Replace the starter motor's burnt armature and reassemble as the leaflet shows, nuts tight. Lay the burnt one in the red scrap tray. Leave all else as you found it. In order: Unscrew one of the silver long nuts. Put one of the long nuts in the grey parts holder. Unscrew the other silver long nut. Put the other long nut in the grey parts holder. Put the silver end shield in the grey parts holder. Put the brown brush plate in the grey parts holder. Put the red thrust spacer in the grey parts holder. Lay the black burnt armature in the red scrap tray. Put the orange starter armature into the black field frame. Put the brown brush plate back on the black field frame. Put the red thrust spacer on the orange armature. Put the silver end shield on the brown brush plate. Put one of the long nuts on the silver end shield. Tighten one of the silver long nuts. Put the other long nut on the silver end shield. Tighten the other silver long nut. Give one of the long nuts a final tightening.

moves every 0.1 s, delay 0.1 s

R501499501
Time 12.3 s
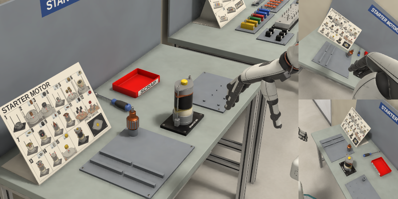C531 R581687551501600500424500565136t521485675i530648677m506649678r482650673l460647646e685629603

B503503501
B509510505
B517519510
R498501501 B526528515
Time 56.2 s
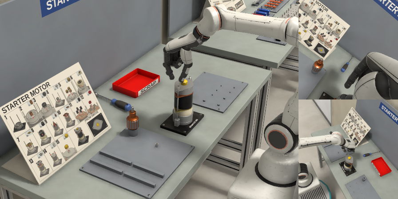C531 R532713656499600499414500551007t522546677i522587678m509562605r486557594l470556585e637645574

R503521504
R501512500
hold
hold
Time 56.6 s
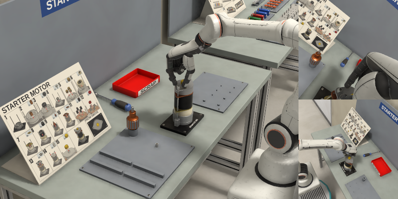C531 R533721659500600500414500551007t522546677i522587678m509562605r486557594l470556585e637645574

hold
R500500500
hold
R500500499
hold
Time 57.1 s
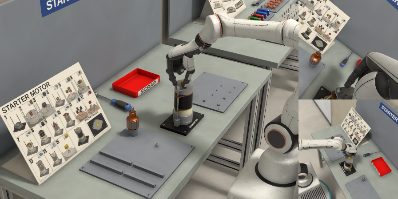C531 R533721659500600500414500551007t522546677i522587678m509562605r486557594l470556585e637645574

hold
R502500500
R511500496
R518499492
R509499491
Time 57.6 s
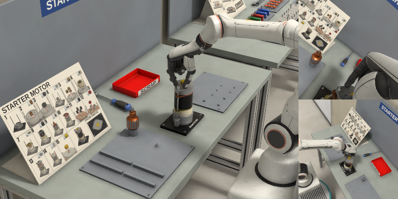C531 R535721658500600500414500551007t522546677i522587678m509562605r486557594l470556585e638646572

R495500491
R490501491
R491500488i500499500
R495500485i501495499
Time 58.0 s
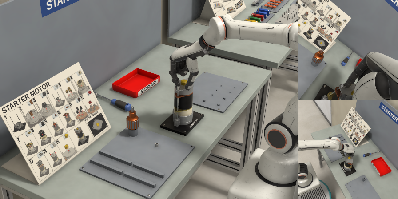C531 R535721654500600501414500552009t522546677i521591679m509562605r486557594l470556585e641647571

R498500487i501492498
R492500496i501491498
R485500508i501493498
R494500520i500498500
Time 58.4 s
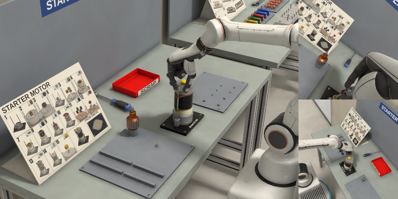C531 R532720651500600501414500551006t522546677i522584678m509562605r486557594l470556585e640646573

R510500525i500502501
R521499513
R522500498
R509500490
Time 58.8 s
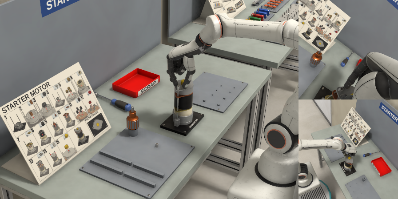C531 R536721658500600500414500551006t522546677i522585678m509562605r486557594l470556585e639646571

R495499490500500500500
R490500491
R491500488i500499499
R495500485i501496499
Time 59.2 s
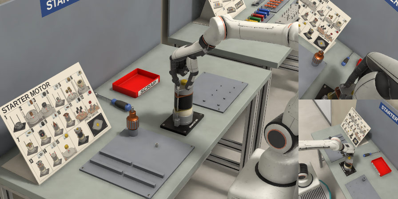C531 R536721655500600500414500552008t522546677i521590679m509562605r486557594l470556585e641647571

R498500486i501493498
R492500496i501492498
R485500508i501493498
R494500520i500499500
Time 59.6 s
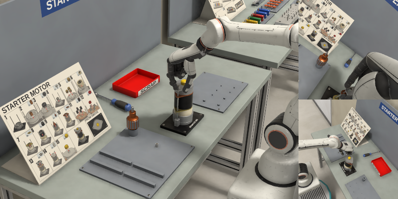C531 R532720651500600500414500551006t522546677i522585678m509562605r486557594l470556585e640646573

R510500525i500501501
R521499513i500502501
R522500497
R509500490i500501500
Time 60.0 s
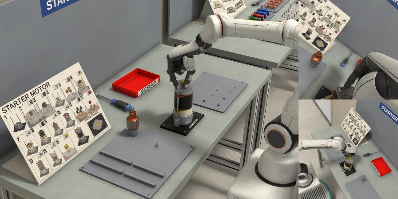C531 R536721658500600499414500551006t522546677i523585678m509562605r486557594l470556585e639646571

R495499491
R490500491
R491500488
R495500485
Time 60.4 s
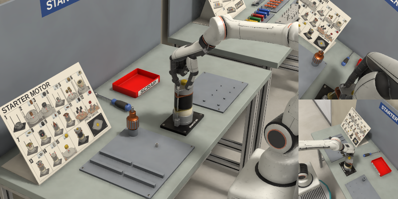C531 R535721654500600500414500552009t522546677i521591679m509562605r486557594l470556585e641647571

R498500486i501493498
R492500495i501492498
R485500508i500493498
R494500520i500499500
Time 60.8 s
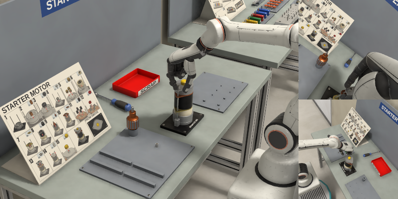C531 R532721651500600500414500551006t522546677i523585678m509562605r486557594l470556585e640646574

R511500525i500502501
R522499513
R521499497
R509499490i499501500
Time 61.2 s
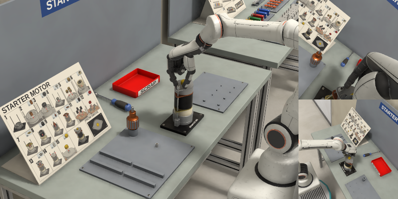C531 R536721658500600499414500551006t522546677i523586678m509562605r486557594l470556585e639646570

R495500491
R490501491
R491500488
R495500485i501496499
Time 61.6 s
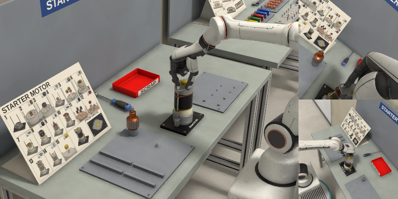C531 R535721654500600500414500552009t522546677i521591679m509562606r486557594l470556585e641647571

R498500486i501493498
R492500495i501492498
R485500508i501493498
R494500520i500498500
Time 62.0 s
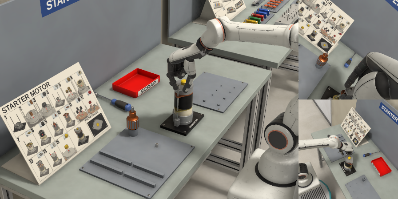C531 R532720651500600500414500551006t522546677i522585678m509562605r486557594l470556585e640646574

R511500525i500501501
R522499513
R522500497i500502500
R508499490
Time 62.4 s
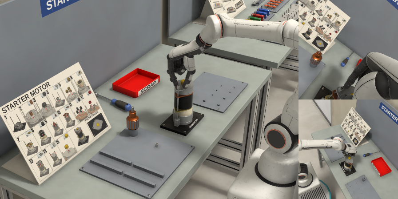C531 R536721657500600499414500551006t522546677i522585678m509562605r486557594l470556585e639646570

R495499491
R490500491
R491500488
R495500485
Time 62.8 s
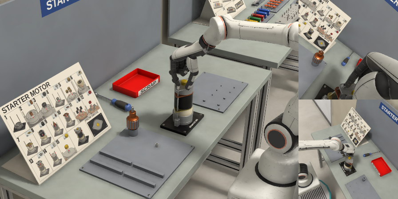C531 R535720654500600500414500552009t522546677i521591679m509562606r486557594l470556585e641647571

R498500486i501493499
R492501495i501492499
R485500508i500493499
R495500520i500499500
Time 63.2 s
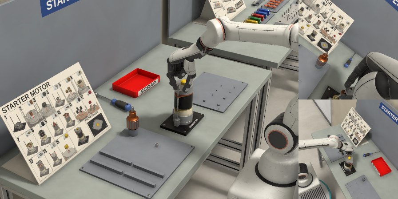C531 R532721651500600500414500551006t522546677i523585678m509562605r486557594l470556585e640646574

R509500525i500501500
R511499518i500502500
hold
hold
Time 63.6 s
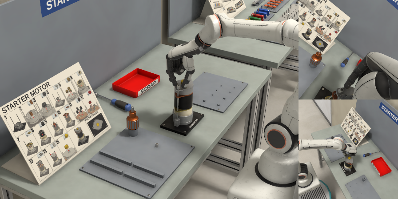C531 R533721659500600499414500551006t522546677i523585678m509562605r486557594l470556585e637645574

hold
R511500495
R518500491
R509499490
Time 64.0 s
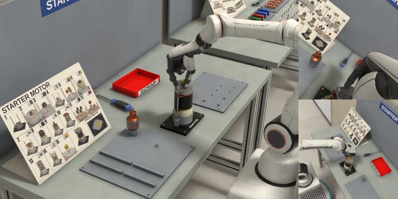C531 R536721657500600500414500551006t522546677i522585678m509562605r486557594l470556585e640646570

R495500492
R490501491
R491500488i500501500
R495500485
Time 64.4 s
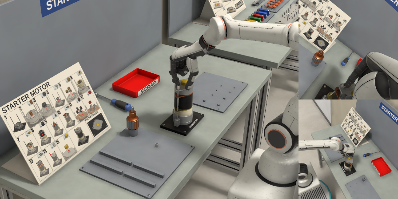C531 R535721654500600500414500552009t522546677i521591679m509562605r486557594l470556585e641647571

R498500486i501494499
R492500496i501492498
R485500508i501493499
R494500520i500499500
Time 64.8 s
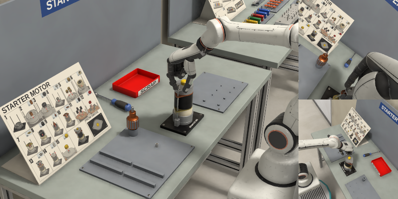C531 R532720651500600500414500551006t522546677i522585678m509562605r486557594l470556585e640646573

R510500525
R521500513i500502500
R521500497
R509499490
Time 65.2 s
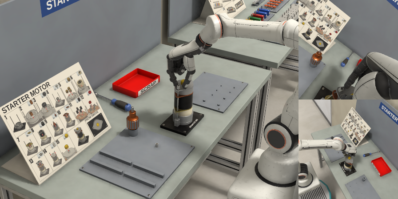C531 R536721657500600499414500551006t522546677i523585678m509562605r486557594l470556585e639646571

R495499491i499501500
R490500491
R491500488
R495500485
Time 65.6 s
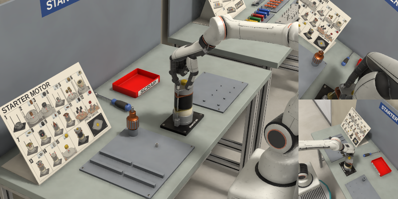C531 R536721655500600500414500552008t522546677i521590679m509562605r486557594l470556585e641647571

R498500487i501493499
R492500495i501492499
R486500507i501493499
R494500520i500498499
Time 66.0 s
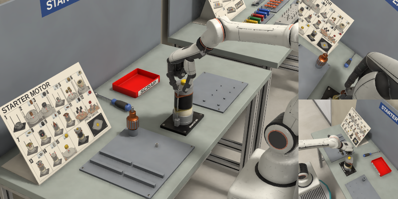C531 R532720651500600500414500551006t522546677i522585678m509562605r486557594l470556585e640646573

R510500525i500501500
R521500514i500502500
R522500498
R509499490i500502500
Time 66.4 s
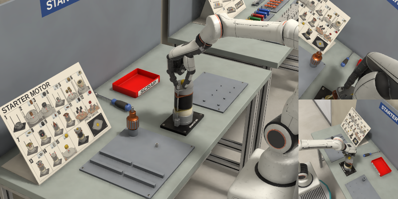C531 R536721658500600499414500551006t522546677i522585678m509562605r486557594l470556585e639646571

R495499491
R490500491
R491500488
R495500485
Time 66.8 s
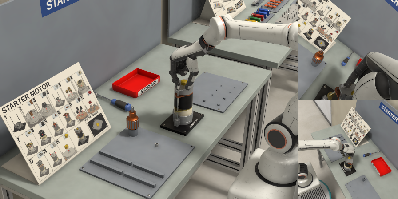C531 R535721654500600500414500552009t522546677i521591679m509562605r486557594l470556585e641647571

R498500486i501494499
R491500495i501492499
R485500508i500493499
R495500520i500499500
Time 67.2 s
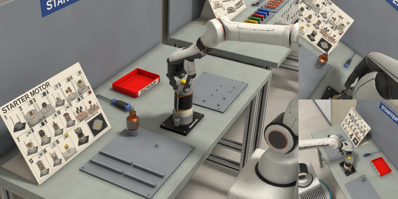C531 R533720650500600500414500551006t522546677i522586678m509562605r486557594l470556585e642647572

R511500525
R521500513i500502500
R521500498
R509499490
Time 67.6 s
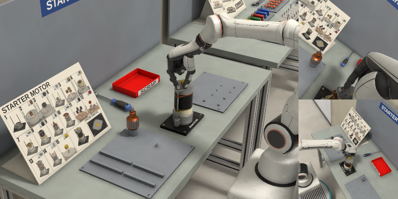C531 R535721658500600499414500551006t522546677i523585678m509562605r486557594l470556585e638646573

R495499491
R490500491
R491500488
R495500484
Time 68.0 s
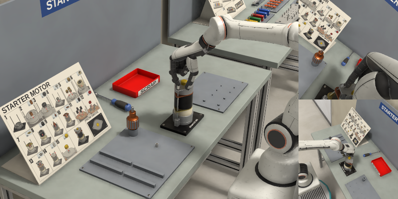C531 R535721654500600500414500552008t522546677i521590679m509562605r486557594l470556585e641647571

R498500486i501494499
R492500495i501493499
R485500508i500494499
R495500520i500499500
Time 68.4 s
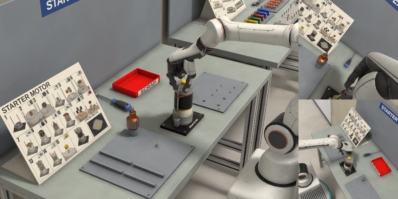C531 R532721651500600500414500551006t522546677i523585678m509562605r486557594l470556585e640646573

R511500525
R521499513i500502500
R521500498
R509500490
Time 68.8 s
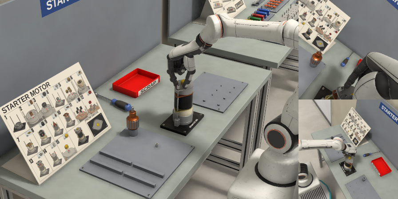C531 R536721658500600499414500551006t522546677i522585678m509562605r486557594l470556585e639646571

R495499491
R490500491
R490500488
R495500485
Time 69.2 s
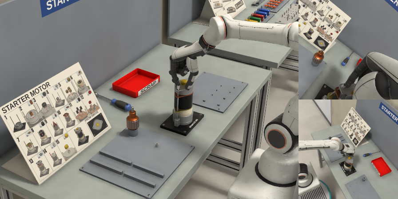C531 R536721655500600500414500552008t522546677i521590679m509562605r486557594l470556585e641647571

R498500486i501494499
R492500496i501492499
R486500508i500493499
R495500520i500499500
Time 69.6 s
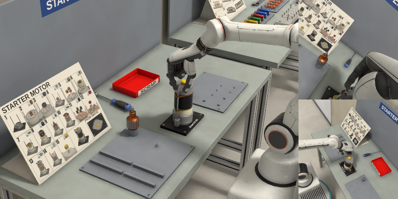C531 R532721651500600500414500551006t522546677i523585678m509562605r486557594l470556585e640646573

R509500525i500502500
R511499518i500503500
hold
hold
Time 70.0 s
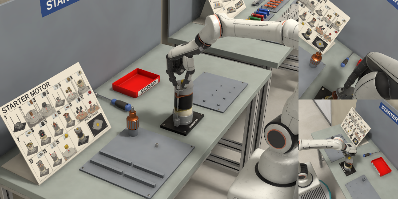C531 R533721659500600499414500551006t522546677i523586678m509562605r486557594l470556585e637645574

hold
R510500496
R518500491
R509499490
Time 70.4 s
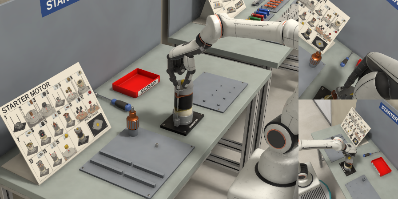C531 R536721658500600500414500551006t522546677i522586678m509562605r486557594l470556585e639646570

R495499491
R490500491
R491500488
R495500485i501496499
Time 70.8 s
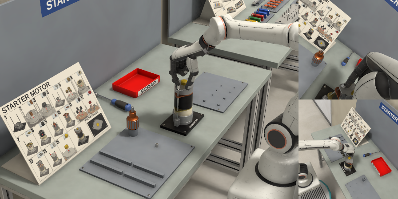C531 R535720654500600500414500552009t522546677i521591679m509562606r486557594l470556585e641647571

R498500487i501493499
R492501496i501492499
R485500508i500493499
R495500520i500499500
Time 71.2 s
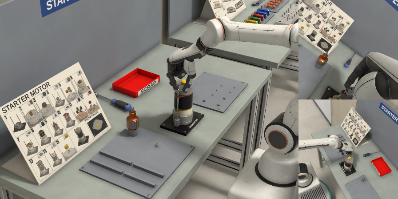C531 R533721650500600500414500551006t522546677i522586678m509562605r486557594l470556585e642647572

R511500525i500502500
R521500513i500503500
R521499498
R509499491
